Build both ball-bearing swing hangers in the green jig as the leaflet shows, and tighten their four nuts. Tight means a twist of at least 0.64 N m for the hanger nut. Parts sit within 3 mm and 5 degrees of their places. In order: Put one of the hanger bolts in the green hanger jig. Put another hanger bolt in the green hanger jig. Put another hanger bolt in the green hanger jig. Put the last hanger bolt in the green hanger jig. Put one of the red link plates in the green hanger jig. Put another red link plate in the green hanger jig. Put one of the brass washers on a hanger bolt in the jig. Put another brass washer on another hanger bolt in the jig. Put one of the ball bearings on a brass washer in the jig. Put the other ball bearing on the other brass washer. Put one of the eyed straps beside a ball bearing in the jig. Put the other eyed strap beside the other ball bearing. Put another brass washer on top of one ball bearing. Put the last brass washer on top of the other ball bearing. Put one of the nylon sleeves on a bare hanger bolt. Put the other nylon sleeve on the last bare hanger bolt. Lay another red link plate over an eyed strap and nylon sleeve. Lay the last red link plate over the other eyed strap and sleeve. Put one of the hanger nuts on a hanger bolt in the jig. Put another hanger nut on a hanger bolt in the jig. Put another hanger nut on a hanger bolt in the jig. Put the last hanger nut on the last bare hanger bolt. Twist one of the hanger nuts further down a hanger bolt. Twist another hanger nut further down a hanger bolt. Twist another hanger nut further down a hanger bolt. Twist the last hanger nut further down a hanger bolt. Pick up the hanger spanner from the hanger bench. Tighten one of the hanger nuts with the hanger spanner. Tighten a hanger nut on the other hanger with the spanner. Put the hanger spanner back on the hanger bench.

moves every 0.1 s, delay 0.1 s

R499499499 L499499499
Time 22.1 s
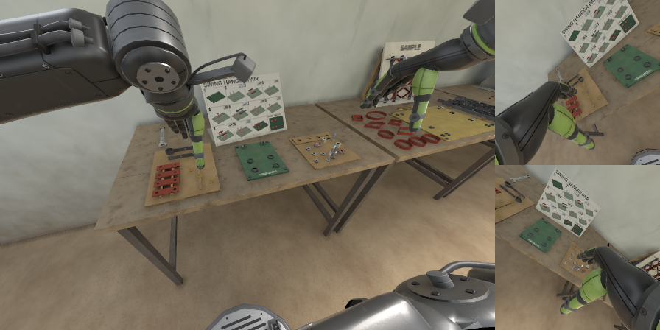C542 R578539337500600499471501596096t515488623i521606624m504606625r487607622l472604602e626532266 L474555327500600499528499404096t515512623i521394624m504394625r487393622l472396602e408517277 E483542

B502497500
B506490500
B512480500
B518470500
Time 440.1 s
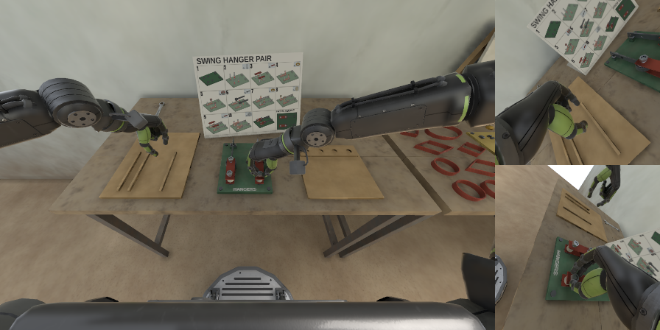C550 R511603328497600502409497541011t515534624i523559625m506561625r490541557l478541552e595514295 L435587343499600499474499404021t515479624i515428625m507456574r490460566l479461559e374534264 E500550

R500499498499518500500t501506498e507513503
R500500499500521500500t501507498m500495498e512527507
R500500500500530500500t501508498i499498499e508531511
R500499500500540500500i499497499m500494498l500501499
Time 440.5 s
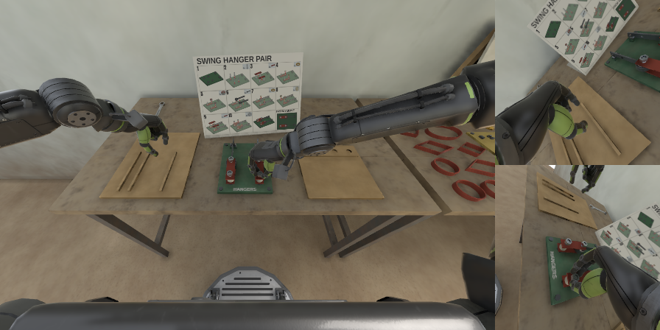C550 R510602328498600502425498567010t514534624i524558625m506561625r490542556l478541552e597523297 L435587343499600499474499404021t515479624i515428625m507456574r490460566l479461559e374533264 E500550

R499499500501546500500
R499499500501548500500e461503522
R499499500500548500500e453498520
R500499500500549500500
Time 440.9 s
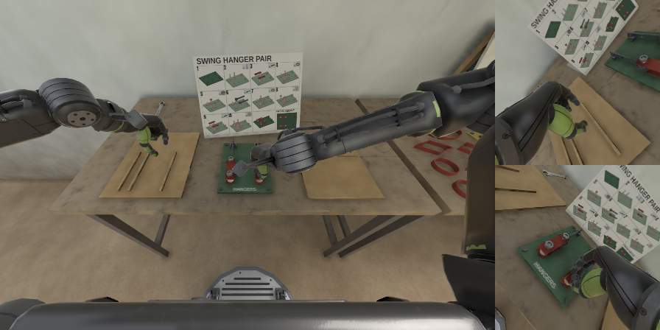C550 R510603328500600502492498600010t514534624i523558625m506561625r490543556l478542551e583525305 L435587343499600499474499404021t515479624i515428625m507456574r490460566l479461559e374534264 E500550

R500499500500549499500e449501515
R500499500500549499500
R500499500500549499500e456503508
R501499500499547499500
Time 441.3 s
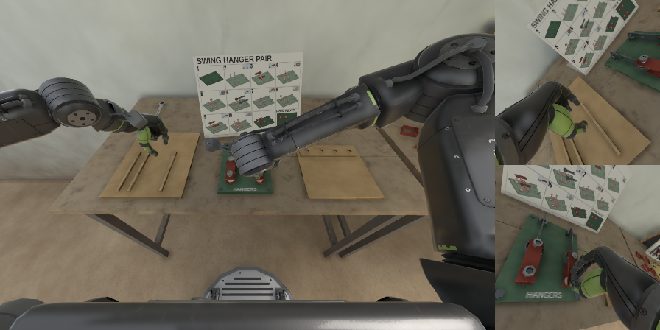C550 R510602329502600502560497580010t514534624i523558625m506561625r490543556l478542551e564525311 L435587343499600499474499404021t515479624i515428625m507456574r490460566l479461559e374533264 E500550

R501499499499531500500
R501499498499512500500
R501499498
hold
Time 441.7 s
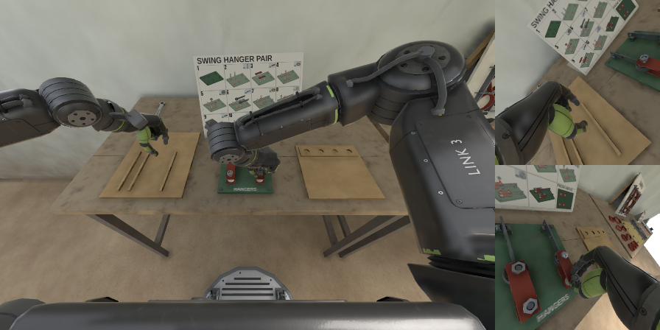C550 R510602329503600500580497560010t514534624i523558625m506561625r490543556l478542551e559527311 L435587343499600499474499404021t515479624i515428625m507456574r490460566l479461559e375533264 E500550

hold
hold
Rt502508497
hold
hold
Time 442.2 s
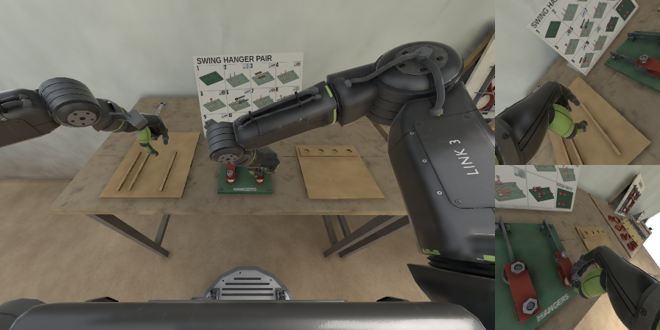C550 R510602328503600500580497560010t515534624i523558625m506561625r490543556l478542551e559527311 L435587343499600499474499404021t515479624i515428625m507456574r490460566l479461559e374533264 E500550

Rt501505499i500499500m500496499
Rt499500500i500499500m500499500
Rt499498500i500502500m500502500
Rt500496500i500504500m500504500
Rt500496500i500505500m500504500
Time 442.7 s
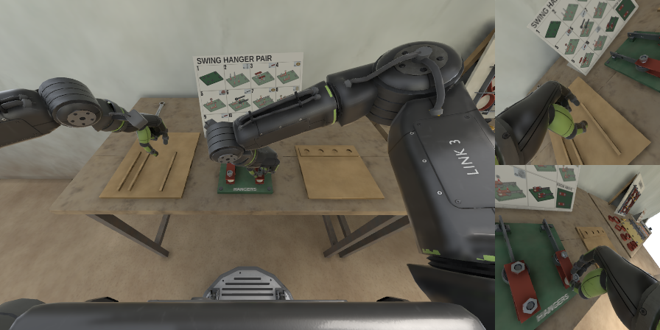C550 R510602328503600500580497560013t514533624i524559625m506563626r490543556l478542551e559527311 L435587343499600499474499404021t515479624i515428625m507456574r490460566l479461559e374533264 E500550

hold
Ri500503500r500499502l500499501
Rt500499500i500502500r500499504l501497503
R501499498500491500500t501499500i500502500l501498506e503494498
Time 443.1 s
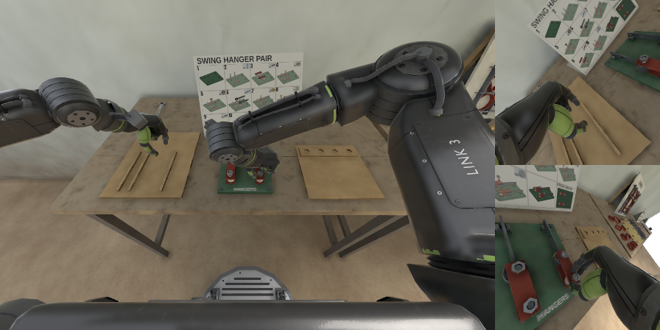C550 R510602328503600500580497560021t514529624i524564625m506566626r490542558l478541552e559527311 L435587343499600499474499404021t515479624i515428625m507456574r490460566l479461559e374533264 E500550

R501499498500472500500r500499507l501499504
R502498498500458500500r500499505l500500502
R503498497500453500500r500499505l500500502e537491492
R502499498501453501500
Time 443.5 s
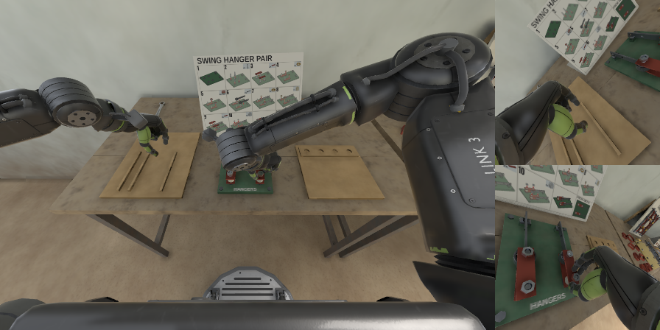C550 R510602328503600501537498593022t515529624i524565625m506566626r490540564l478540556e570523309 L435587343500600499474499404021t515479624i515428625m507456574r490460566l479461559e374533264 E500550

R501499498500453501500
R502499498500453500500l500500502e548501484
R502499499500452500500
R502499499500454501500e540503480
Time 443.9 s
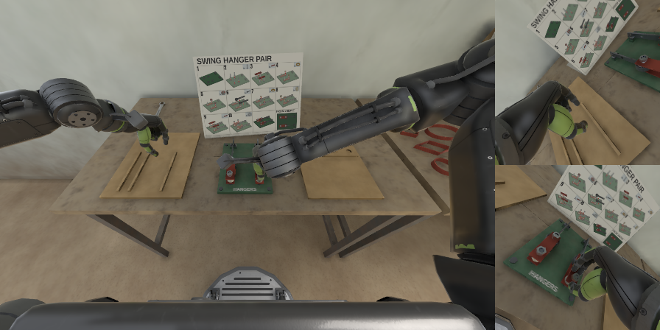C550 R510603327501600502467498594022t515529624i524566625m506566626r490540566l478540559e590524303 L435587343500600499474499404021t515479624i515428625m507456574r490460566l479461559e374534264 E500550

R502499499500457501500
R502499499500460501500l501499501e518490484
R502499500500469501500e505481488
R501498501500477501500
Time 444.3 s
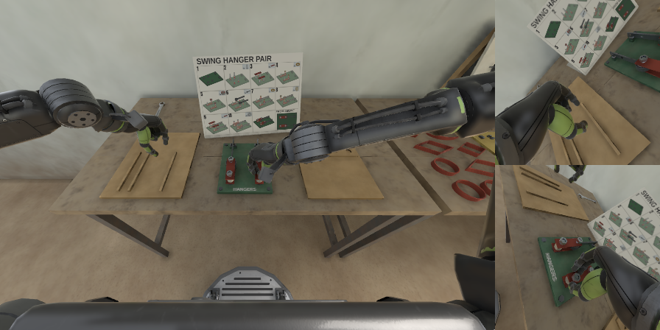C550 R510603327499600502423498563022t515529624i524566625m506566626r490540566l479539559e597520296 L435587343499600499474499404021t515479624i515428625m507456574r490460566l479461559e374534264 E500550

R501498501500480501500
R501499501500480500500e504507501
R502499501500479500500e517531504
R502500500500475500500e522549506
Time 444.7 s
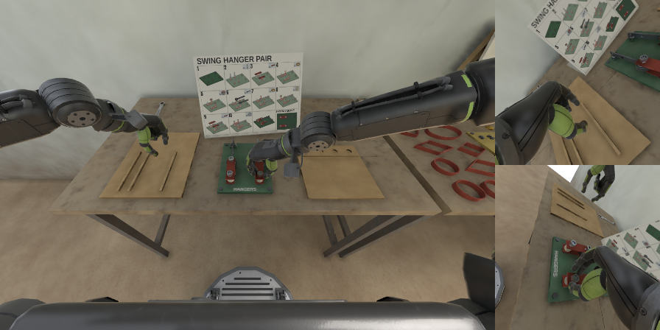C550 R511602328497600501406497533022t515529624i524566625m506566626r490540566l479539560e600523296 L435587343500600499474499404021t515479624i515428625m507456574r490460566l479461559e374534265 E500550

R502499499500472500500e516553507
R502499499500470500500e505551509
R502499500500464500500
R501500500500457500500
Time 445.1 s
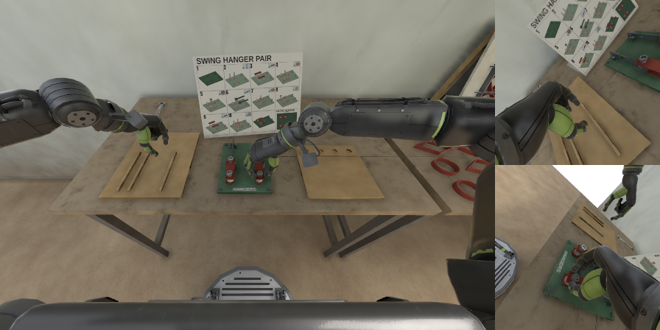C550 R511602328497600500400497495022t515529624i524566625m506566626r490540566l479539560e602543300 L435587343499600499474499404021t515479624i515428625m507456574r490460566l479461559e374534264 E500550

R500499501500452500500
R500499501500452500500
R500500500500453500500e459506520
R500500500501452500500
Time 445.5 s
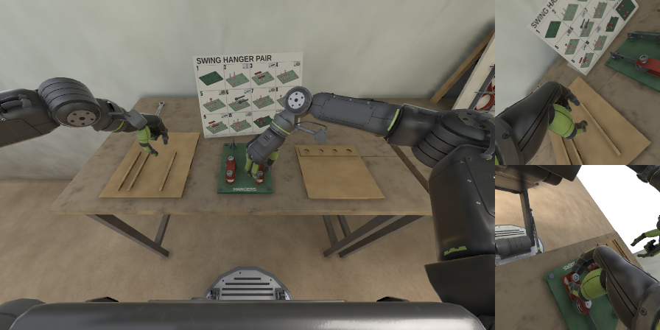C550 R511602328496600497427495432022t515529624i524566625m506566626r490540566l479539560e588550308 L435587343499600499474499404021t515479624i515428625m507456574r490460566l479461559e374534264 E500550

R500499501501451500500e451496517
R500499501501452499500
R500499501501452498500e454493509
R500500500501455498500e459491506
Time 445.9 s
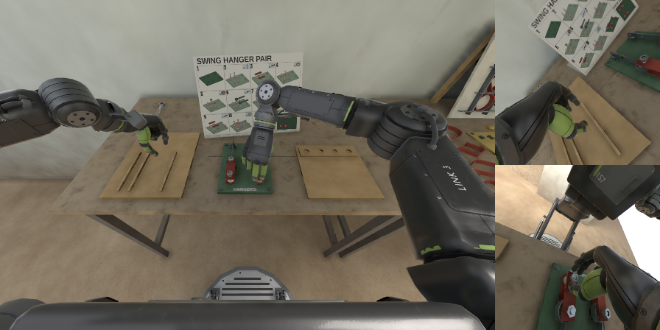C550 R511602328497600495500495400022t515529624i524566625m506566626r490540566l479539560e568549314 L435587342499600499474499404021t515479624i515428625m507456574r490460566l479461559e374534264 E500550

R501499500501472499500
hold
hold
hold
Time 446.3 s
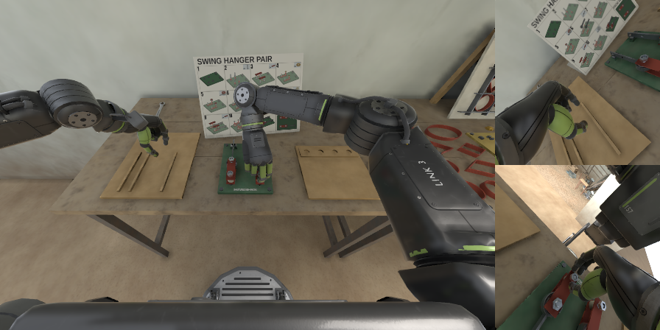C550 R511603329499600494524495403022t515529624i524566625m506566626r490540566l479539560e563548315 L435588342499600499474499404021t515479624i515428625m507456574r490460566l479461559e375534264 E500550

hold
hold
R501499499501500500500
Rt500503500i500495500m500494499
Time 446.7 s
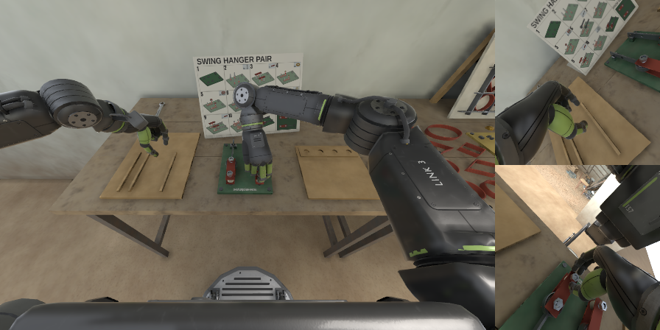C550 R511603329499600495524495403022t515529624i524566625m506566626r490540566l479539560e563548315 L435588342499600499474499404021t515479624i515428625m507456574r490460566l479461559e374534264 E500550

hold
Rt500503501i500495500m500494500
Rt500503501i500497500
Rt500503500m500501500
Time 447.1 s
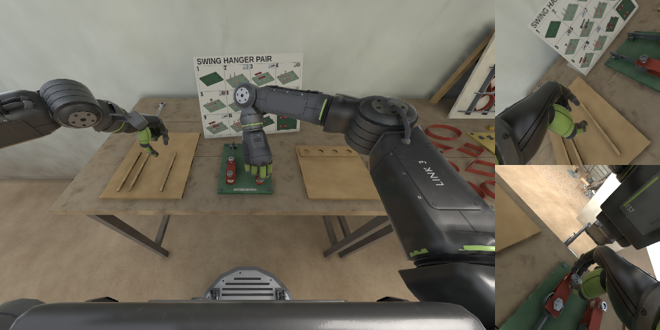C550 R511603329499600496524496403014t515531624i524561625m506561626r490540566l479539560e563548315 L435588342499600499474499404021t515479624i515428625m507456574r490460566l479461559e374534264 E500550

Rt500502499m500498499
Rt500505498i499497499m500496498r500500498l500500498
Rr500500497
R501499499500503500500t500505499i500497499m500495498l501500497
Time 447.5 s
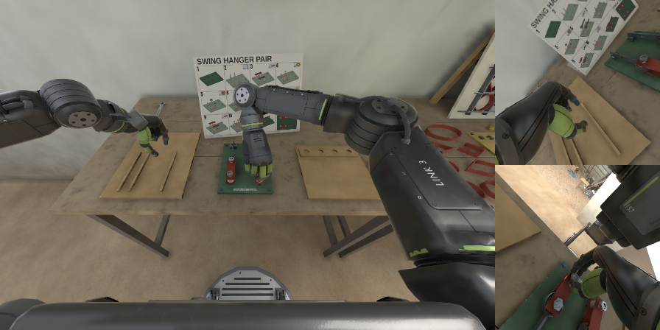C550 R511603329499600496524496403011t515533624i523559625m506561625r490540564l479539558e563548315 L435588342499600499474499404021t515479624i515428625m507456574r490460566l479461559e374534264 E500550

R501499499500520500500r500500497l501500497e513497498
R502499499500538500500r500500497
R503499498500546500500t500506498m500495498l500500497
R502499498500548501500t501507498i499497499m500494498r500500497e543500490
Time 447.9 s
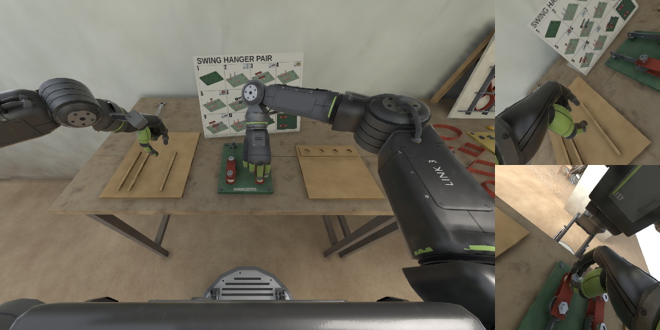C550 R511602329498600496486496401011t515533624i524558625m506560625r491540561l479539556e574547313 L435587342499600499474499404021t515479624i515428625m507456574r490460566l479461559e375533264 E500550

R501499498500548501500t501508498l500500498
R501499498500548500500r499500497l500501498
R501499497500548501500r499501498e543493480
R501499497501548501500
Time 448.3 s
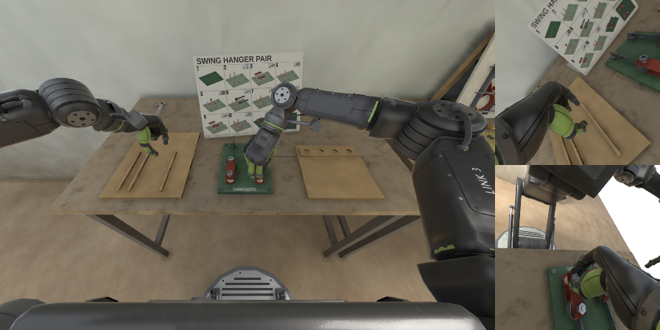C550 R511602328497600498419496441010t515534624i523558625m506560625r490540558l479540553e592545306 L435587342499600499474499404021t515479624i515428625m507456574r490460566l479461559e374534264 E500550

R501499498500548501500r500501499l500501499
R501499498500547501500e525477480
R501499498500539501500
R500499498500532501500r500501499l500501499e504467489
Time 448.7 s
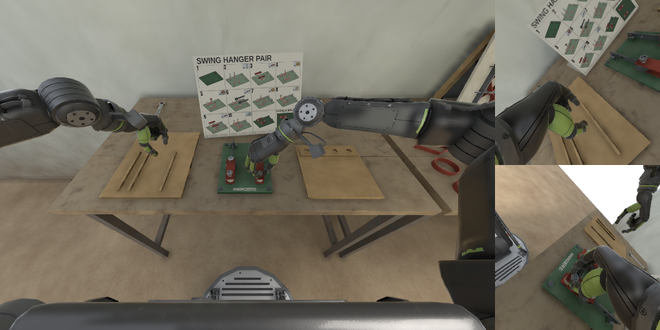C550 R511602328497600500400497498010t515534624i523558625m506560626r490541557l478541552e603536298 L435587343499600499474499404021t515479624i515428625m507456574r490460566l479461559e374534264 E500550

R500499498500529500500
R500499498501526500500e487458494
R500499497500524500500r500501499e489472496
R500499497500523500500t501505499i500499500m500495498e496492499
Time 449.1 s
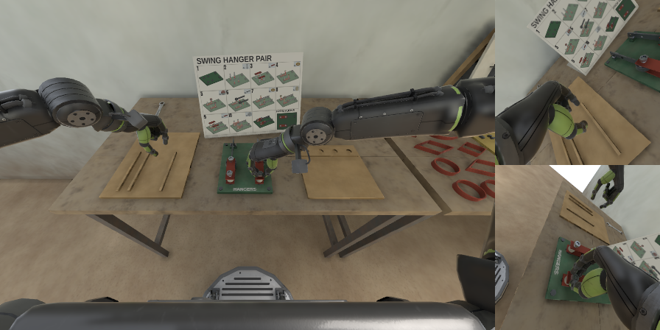C550 R511603328498600502408497538010t515534624i523558625m506560626r490542556l478542551e599522295 L435587343499600499474499404021t515479624i515428625m507456574r490460566l479461559e374534264 E500550

R500499498500523501500i500498500
R501500499500526501500t501507497i500498499m499494497
R500500499500533500500r499501500
R499499499500540500500t501506498m499495498e480506516
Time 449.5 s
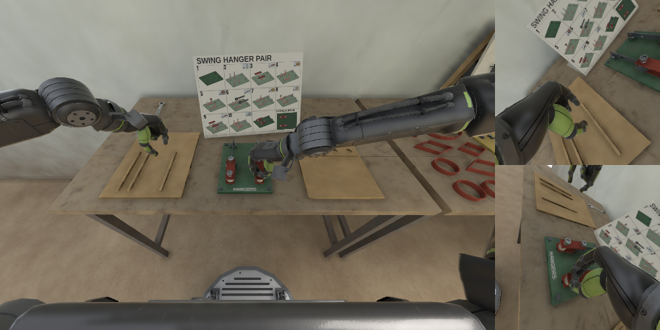C550 R510602328498600502428497569010t515534624i524558625m506560625r490542556l478542551e598525298 L435587343499600499474499404021t515479624i515428625m507456574r490460566l479461559e374533264 E500550

R499499499500544500500t501507498m500494498
R499499499500547500500e459498521
R499499500500549500500
R499499500500548499500e450500518
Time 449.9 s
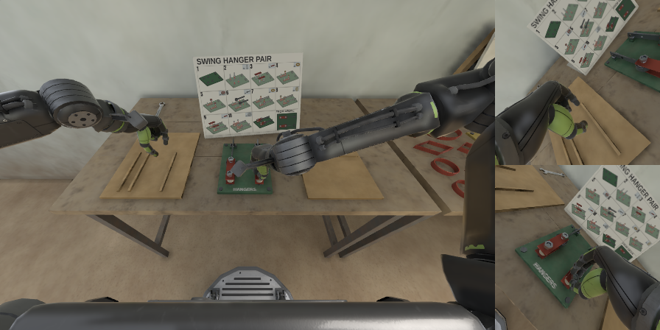C550 R510603328500600503487497599010t515534624i524557624m506560625r490543556l478542551e582525306 L435587343499600499474499404021t515479624i515428625m507456574r490460566l479461559e374534264 E500550

R500499499500548499500
R500499499500548499500e454504511
R500499500499548500500
R500499499499545500500
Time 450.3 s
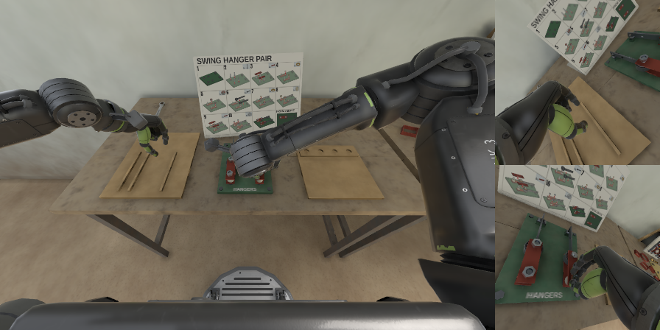C550 R510603328502600502555497583010t515534624i524557624m506560625r490543556l478542551e564527311 L435587343499600499474499404021t515479624i515428625m507456574r490460566l479461559e374534264 E500550

R501499498499528499500
R501499498499511499500
hold
hold
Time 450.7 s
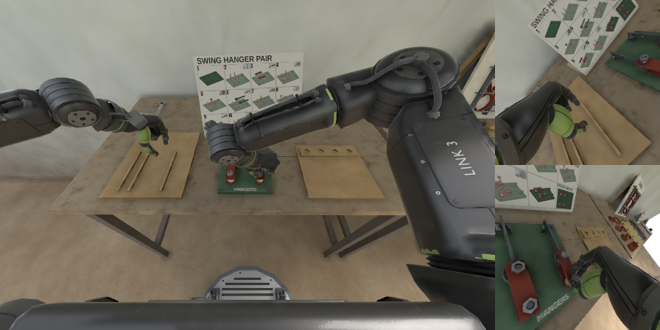C550 R510603328503600501580497560010t516534624i524557624m506560625r490543556l478542551e559529312 L435587343499600499474499404021t515479624i515428625m507456574r490460566l479461559e374533264 E500550

Rt501504499i499499500m500495498
Rt500503499i500499500m500496498
Rt500501500i500499500m500499500
Rt500499500i500501500m500501500
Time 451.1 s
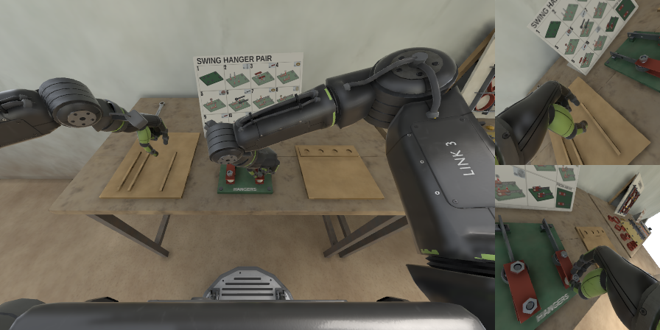C550 R510603328504600500580497560011t516533624i524558625m506561626r490543556l478542551e559529312 L435587343499600499474499404021t515479624i515428625m507456574r490460566l479461559e374533264 E500550

Rt500497500i500503500m500503500
Rt500496500i500504500m500504500
Rt500497500
Rt500499500
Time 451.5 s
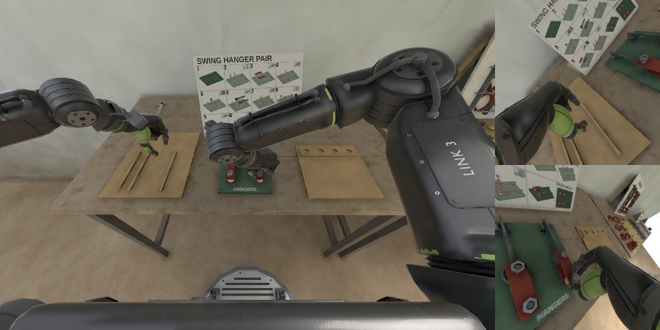C550 R510603328504600500580497560019t516529624i524562625m506565626r490543556l478542551e559529312 L435587343499600499474499404021t515479624i515428625m507456574r490460566l479461559e374533264 E500550

Ri500502500m500502500r500499502l500499501
R501499499500497500500t500499500i500503500r500500504l501497503
R501499499500480500500r500499504l501498505e511492497
R502498498500462500500i500502501r501497504l501499503
R502498497500454501500i500502501r501498504l500500502
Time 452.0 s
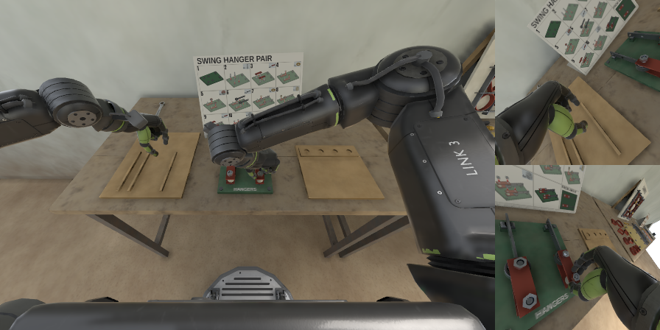C550 R510603328503600501566497575021t516529624i524564625m506566626r490542560l479539555e565526311 L435587343500600499474499404021t515479624i515428625m507456574r490460566l479461559e375533264 E500550

R502499497500453501500r500499504l500501503e541494491
R502499498500453500500t499499501r500501504
R501499499500453500500r500500502l500501503e547499485
R502499499500453501500r500500502l500500502
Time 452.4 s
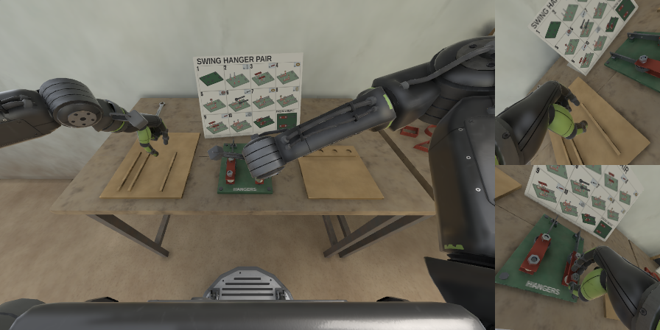C550 R510603328502600502491498600023t515528624i524566626m506566626r490541565l478540558e583525306 L435587343499600499474499404021t515479624i515428625m507456574r490460566l479461559e374534264 E500550

R502499498500453501500e545502479
R502499499500455501500
R502499500500458501500l501499500
R502499500500465501500e510486487
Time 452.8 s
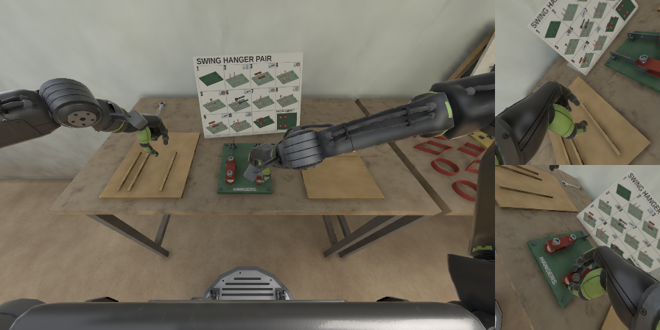C550 R510603327499600502436498577023t515528625i524566626m506566626r490540566l478540559e598525298 L435587343499600499474499404021t515479624i515428625m507456574r490460566l479461559e374534264 E500550

R502498500500473501500
R501498500500477501500
R501499501500478500500e503503500
R501499502500477500500e512527504
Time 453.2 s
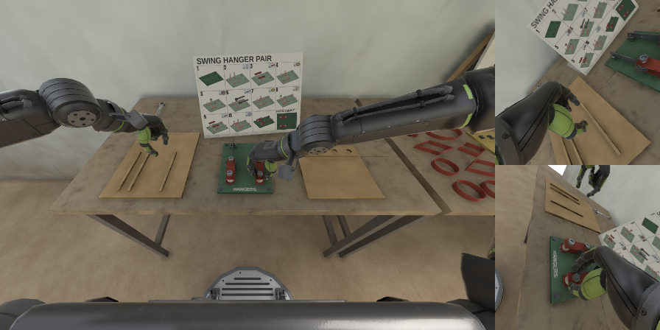C550 R511603327498600502411497545023t515528625i524566626m506566626r490540566l479539559e599521296 L435587343499600499474499404021t515479624i515428625m507456574r490460566l479461559e374534264 E500550

R502500500500475500500e516545506
R503500499500472501500e513550506
R502499499500470500500e505550508
R501499500500463500500
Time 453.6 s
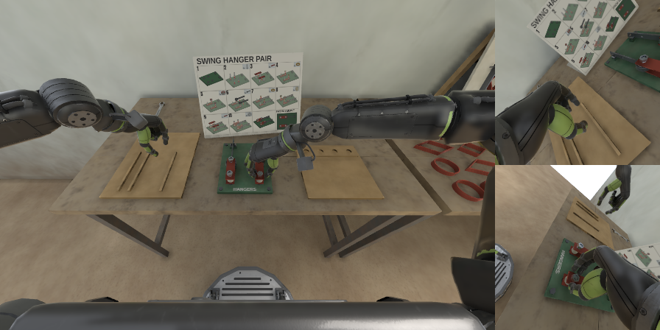C550 R511602328497600500400497502023t515528625i524566626m506566626r490540566l479539559e603541298 L435587343499600499474499404021t515479624i515428625m507456574r490460566l479461559e374534264 E500550

R501499500501456500500
R500499500501453500500
R500500501500452500500
R501500501500452500500e458507522
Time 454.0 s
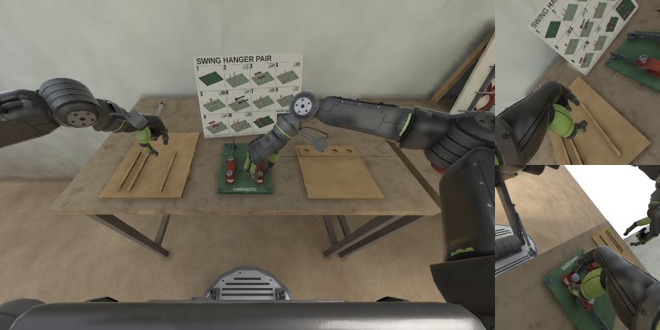C550 R511602328496600499416496446023t515528625i524566626m506566626r490540566l479539559e592551306 L435587343499600499474499404021t515479624i515428625m507456574r490460566l479461559e374534264 E500550

R501499500500452500500
R500499500501452499500e452494516 Le500499500
R500500501501452499500
R500499501501452499500e455491509
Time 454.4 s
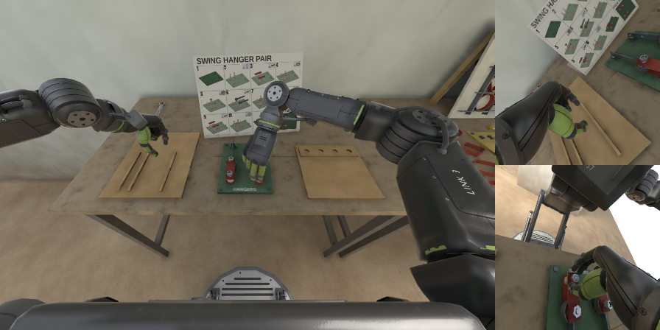C550 R511602328496600495482495402023t515528625i524566626m506566626r490540566l479539559e573550313 L435587342499600500474499404021t515479624i515428625m507456574r490460566l479461559e374533264 E500550

R500500500501456499500e460486506
R501499500502472498500
hold
hold
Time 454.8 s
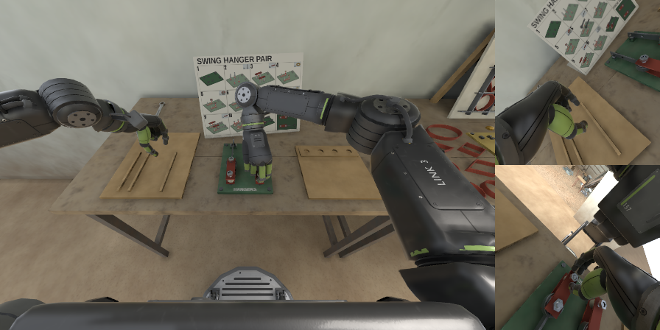C550 R511602329499600495524496403023t515528625i524566626m506566626r490540566l479539559e563547315 L435587342500600499474499404021t515479624i515428625m507456574r490460566l479461559e375533264 E500550

R501500500500500500500
hold
hold
R501499499501504500500e501495500
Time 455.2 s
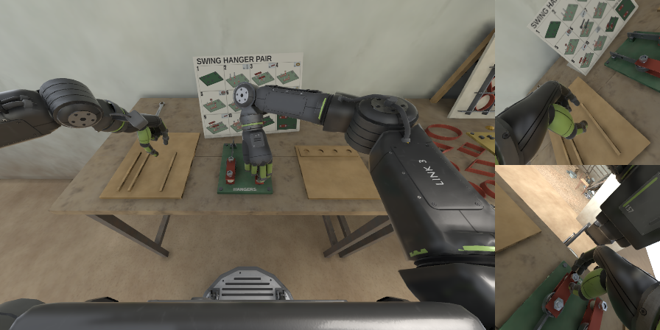C550 R511603329499600495524495403023t515528625i524566626m506566626r490540566l479539559e563547315 L435587342499600499474499404021t515479624i515428625m507456574r490460566l479461559e374533264 E500550

R501499499501509500500e504497500
R502499499500513500500
R502499499500514500500
R502499499500512500500
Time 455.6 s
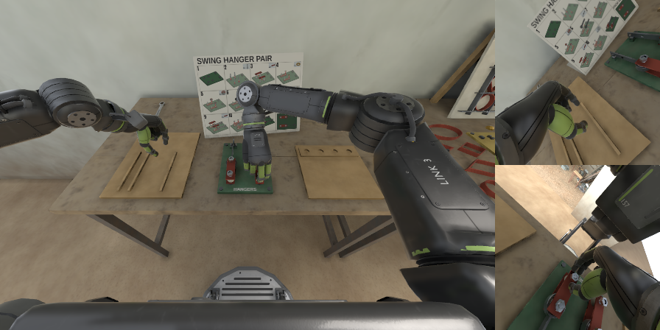C550 R511602329499600496510496401023t515528625i524566626m506566626r490540566l479539559e566546314 L435587342499600499474499404021t515479624i515428625m507456574r490460566l479461559e374533264 E500550

R501499498500509500500t500506500i500494500m500494500
hold
Rt500506500i500494500m500494500
Rt501504499i499497499m500498499
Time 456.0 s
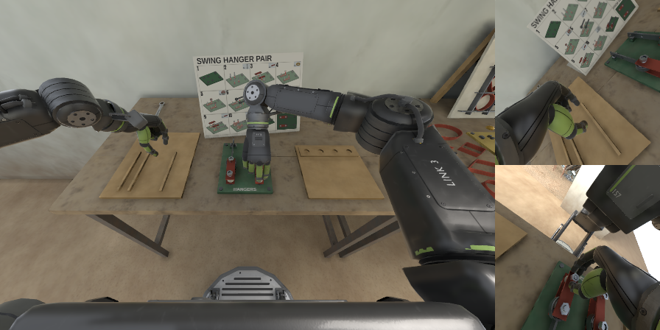C550 R511602329499600496499496400014t515532625i524561626m506562626r490540566l479539559e568547314 L435587342499600499474499404021t515479624i515428625m507456574r490460566l479461559e374533264 E500550

Rt501507498i499497499m500496498r500500498l500500498
Rt501508497i499497498r500500497
R501499499500503501500m500496498l501500497
R501499499500519501500r500500497e516499497
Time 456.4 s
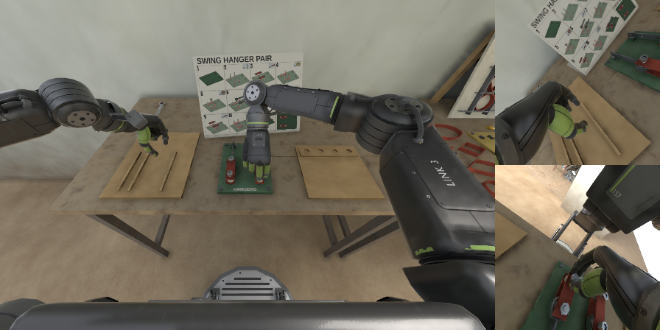C550 R511602329498600496498496400011t515534624i523559625m506562626r490540564l479539557e569547314 L435587342499600499474499404021t515479624i515428625m507456574r490460566l479461559e374533264 E500550

R502499498500536500500t500505498r500500497l501501498
R502499498500543500500t500505499i500498500l500500498e540498489
R502499498500545501500r500500497l500500498
R501498498500545501500t500507498l500500498
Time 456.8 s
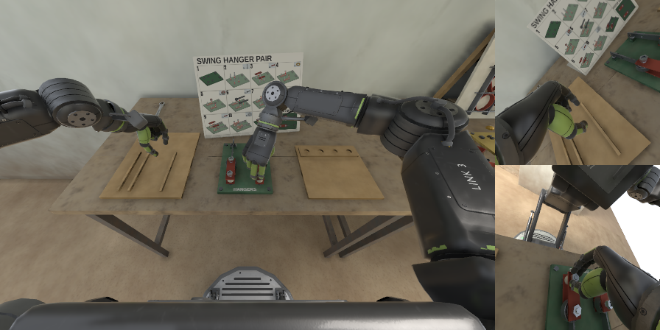C550 R511603328497600497442496419011t515534624i524559625m506561625r490540561l479539555e584546310 L435587342499600499474499404021t515479624i515428625m507456574r490460566l479461559e374533264 E500550

R501499498500545500500t501508497i499498499m500495498r500500497l500501498e538492482
R501499497500545500500t501509497l500501498
R501499497501545501500i499497499m500494498r500501498e531482479
R500499498501544501500l500501499
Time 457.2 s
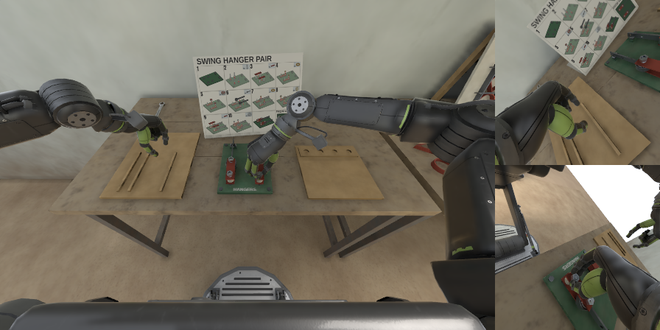C550 R511603328497600500404497474011t515534624i523559625m507561625r490540558l479540552e599541301 L435587342499600499474499404021t515479624i515428625m507456574r490460566l479461559e374533264 E500550

R500499498500542500500l500501499e510465485
R500498498500534501500i500497499m499494498r499501499
R500498498501524501500e493464492
R500499499501520500500
